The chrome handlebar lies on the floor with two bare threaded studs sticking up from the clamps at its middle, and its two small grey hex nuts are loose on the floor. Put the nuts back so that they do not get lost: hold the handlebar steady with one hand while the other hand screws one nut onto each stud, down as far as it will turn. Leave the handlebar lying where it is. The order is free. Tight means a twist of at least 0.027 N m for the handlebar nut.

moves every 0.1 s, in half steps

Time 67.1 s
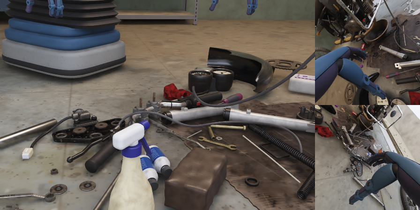C522 R413523505500600500584500446116t515473639i523611642m506611642r489611637e274439524 L565521538500600500416500555116t515527639i523389642m506389642r489388637e512489668

R500496500 L500496502
hold
Lr500512501
R498496502 L498496500r499550491
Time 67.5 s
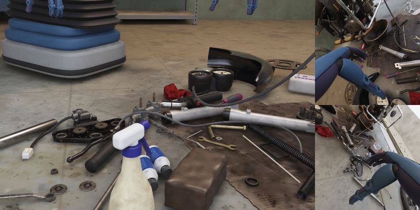C522 R413523505500600500584500445116t515473639i523611642m506611642r489611637e274439524 L565521538500600500416500555116t515527639i523389642m506389642r489397638e512489668

Li501500500r500572464
Lr502561437
Lr502528445
hold
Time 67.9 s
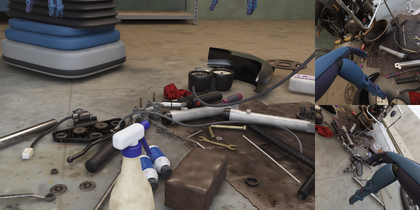C522 R413523505500600500584500445116t515473639i523611642m506611642r489611637e274439524 L565521538500600500416500555116t515527639i524389642m506389642r491469575e512489668

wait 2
Lr500500499
Rr500488501
Rr499450491
Ri501500500r500428464
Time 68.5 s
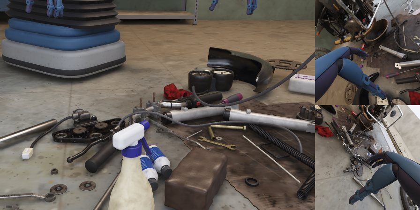C522 R413523505500600500584500445116t515473639i523611642m506611642r489592638e274439524 L565521538500600500416500555116t515527639i524389642m506389642r491468570e512489668

Rr502439437
Rr502472445
hold
hold
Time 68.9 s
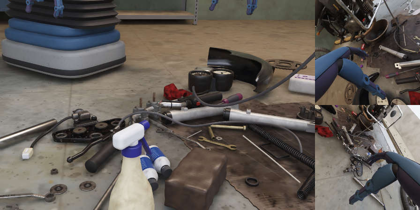C522 R413523505500600500584500445116t515473639i524611642m506611642r491532573e274439524 L565521538500600500416500555116t515527639i524389642m506389642r491468570e512489668

R502498500 L498498500
R511504487500506500500t500503501i500496500m500496500r500500499 L488508494497506497500t500496501i500504500m500504500
R523512472500514500500t500506502i500493500m500493500 L474522485495512495500t500493502i500507500m500507500
R539526452500522500500t500509502i500490500m500490500 L456540477492518492500t500490502i500510500m500510500
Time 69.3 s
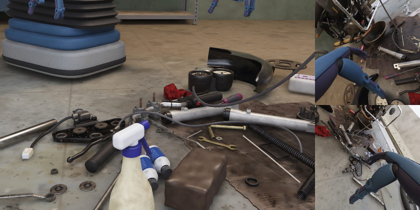C522 R415525503500600501581501441116t515475640i524607642m506607642r491532571e276443524 L563523536502600499419502558116t515524640i524393642m506393642r491468570e510490669

R554534437500528502500t500511502i500490500m500490500 L440552468487524489500t500489502i500510500m500511500
R562540427502534502500t500510503i500490500m500489500 L430562462487530487500t500491503i500510500m500511500
R565540424502536500500t500510502i500490500m500489500 L428568461487532487500t500490501i500510500m500511500e472522514
R567542422500534500500t500512500i500489500m500489500 L428568461485532487500t500489500i500511500m500510500e474520512
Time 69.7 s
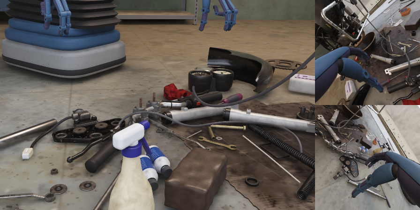C522 R428534487499600503565503424090t515489644i524593642m506593642r491532570e292464525 L549537528510599489433515573089t515511644i524407642m506407642r491468570e504495672

R567542422500534502500t500511499i500489500m500489500 L428568463483532487500t500489499i500511500m500510500e471518508
R565544422500536502500i500489500m500489500 L428568461481530490500i500511500m500511500e472516504
R565542422500536500500t500502500i500490500m500489500 L428568461482530492500t500495498i500511500m500511500
R565544424500536500500t500503498i500489500m500490500 L430570462482532492500t500495498i500511500m500511500
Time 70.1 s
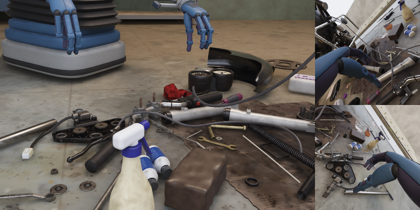C522 R442544470499600505543505410068t515496645i524579642m506579642r491532570e314482526 L534552519514596475453529583065t515501643i524421642m506421642r491468570e498499673

R565542422500536500500t500505498i500489500m500490500e616558505 L432568462480532492500t500496500i500511500m500511500
R563544422500536500500t500505500i500489500m500490500e619548500 L437572467480532492500t500494501i500505500m500506500
R562544421500536500500t500507501i500495500m500495500 L446574471482528494500t500491501i500505500m500505500
R563544422500536500500t500509501i500496500m500496500 L465574481489518496500t500489501i500504500m500504500
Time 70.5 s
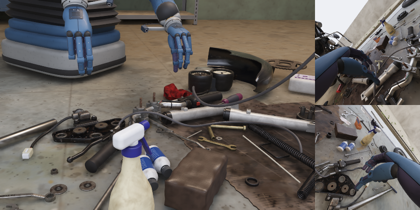C522 R456555453500600507518507402048t515503643i524566642m506567642r491532570e339493526 L520568511512591459475542587048t515494644i524431642m506431642r491468570e494500671

R563542422500536500500t500511501 L479570488t500489501
R562544421500536500500t500511501 L491568496t500494501i499505499m500504499r500500499
R562546421500536500500t500503500i500498499m500497499e637500488 L498564498t500499500i500501500m501500500r501500500
R559548425500538500500t500509501i499495498m500494498r500500497e640488485 L500550500t500499500i500499500
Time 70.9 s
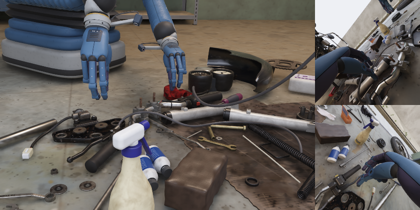C522 R470565437502600508491509401034t515515644i524564642m506565642r491532570e368496525 L517583509511590457478544587034t515485645i523436642m506435642r491468570e488501664

R552552431500538500500t500502500i500501500m501500500r501500500e640478485 L500534502t500493500i500502499m500502499r500500499
R538560450498526500500t500505500i499500500m501500500 L500516502t500499500i500499500m500499500r499500500
R522568469t500499499i500503501m500503501r500500502 Lt499500500
R507572486 Lm500498501r500500501
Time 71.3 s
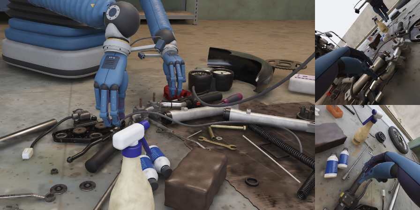C522 R479578425503600509473509404029t515519644i523564642m507563641r492532570e392491522 L517589509511590457478544587033t515482645i524435642m507434642r491468570e485502661

R499564494498500498500 Lt500501500
R496554501
R496538501m500501500
R497518503
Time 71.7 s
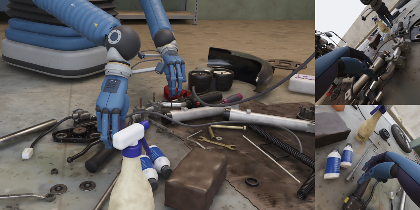C522 R480591424504600508473509404030t515520644i523565642m506565642r491532571e399490522 L518589509511590457478544587034t515483645i524434642m506434642r491468570e485502662

R498504502
hold
hold
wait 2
R498492500
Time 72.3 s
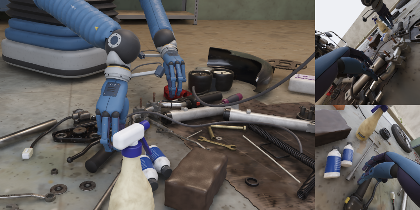C522 R479592425504600508473509404030t515520644i523565642m506565642r491532571e399490522 L518589509511590457478544587034t515483645i524434642m506434642r491468570e485502661

R498490500 L500492500
R498490500
hold
hold
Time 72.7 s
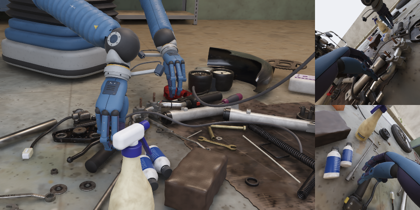C522 R479591425504600508473509404030t515520644i523565642m506565642r491532571e399490522 L518588509511590457478544587034t515483645i524434642m506434642r491468570e485502662

R500498502 L500498500
R503510503 L500508502
R506526507 L501520504
R506534507 L499526504
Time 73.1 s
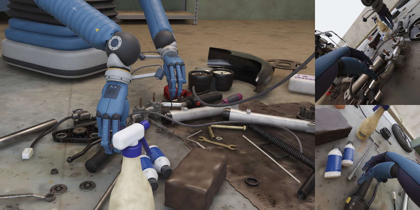C522 R480595425504600508473509404030t515520644i523565642m506565642r491532571e401489523 L518591509511590458478544587034t515483645i524434642m506434642r491468570e484502660

R503532505 L500524502
R501526504 L500522502
R502518502 L500520502
R502510502 L498518498t500499500
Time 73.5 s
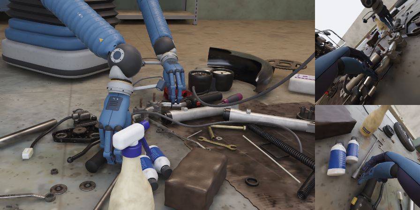C522 R481602426504600508473509404030t515520644i523565642m506565642r491532571e408487522 L518597510511590457478544587035t515484645i524434642m506434642r491468570e482501657

R506500499 L500514498
R506496499 L500508502
R506496499 L500500502t500498500
R502498502
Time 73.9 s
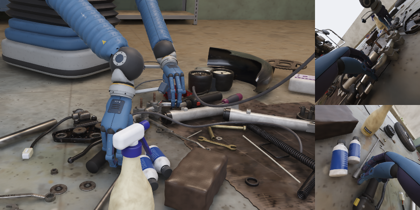C522 R482603425504600508473509404030t515520644i523564642m506565642r491532571e412485522 L518599510511590457478544587034t515483644i524434642m506434642r491468570e481501655

R502496502 Lt500499500
R498498502i501501500
hold
hold
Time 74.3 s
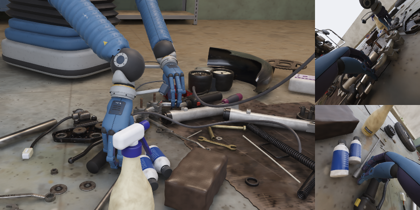C522 R482604425504600508473509404030t515520644i524565642m506565642r491532571e414484521 L518599509511590457478544587034t515483644i524434642m506434642r491468570e481501655

hold
hold
Rt499504500i500497500m500497500
Rt499505500i500496500m500495500
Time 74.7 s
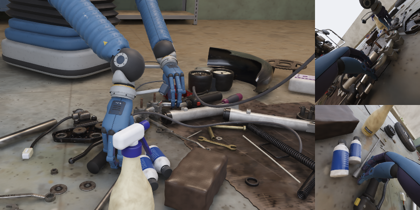C522 R482604425504600508473509404029t515520644i524565642m506565642r491532571e414484521 L518599509511590457478544587034t515483644i524434642m506434642r491468570e481501655

Rt500505500i500496500
Rt500505500i500496500m500495500
Rt500505499i500496500m500495500
Ri500495500m500495500
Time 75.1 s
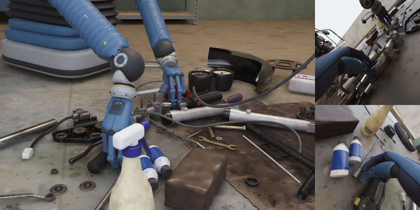C522 R482604425504600508473509404017t515527644i524559642m506558642r491532571e414484521 L518599509511590457478544587034t515483644i524434642m506434642r491468570e481501655

Rt500505499i500495500m500495500
Rt500501500i500495500m501500500
Ri499500500m500499500
Rt500505500i499499499m500497498r500500499
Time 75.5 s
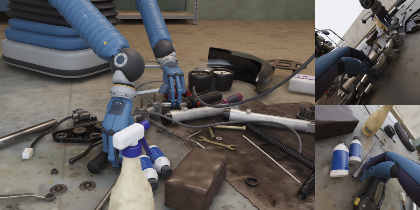C522 R482604425504600508473509404011t515530644i524555642m507557642r491532571e414484521 L518599509511590457478544587034t515483644i524434642m506434642r491468570e481501655

Rt500510500i499498499m499495498r500500496
Rt500509500
Rt500507500m500496499r500500496
Rm500495498r500501496
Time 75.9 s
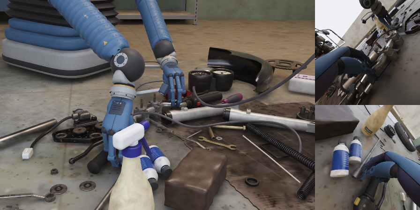C522 R482604425504600508473509404009t515532644i524555642m506556642r491532567e414484521 L518599509511590457478544587034t515483644i524434642m506434642r491468570e481501655

hold
Rr500501497
Rt501507499r500501497
hold
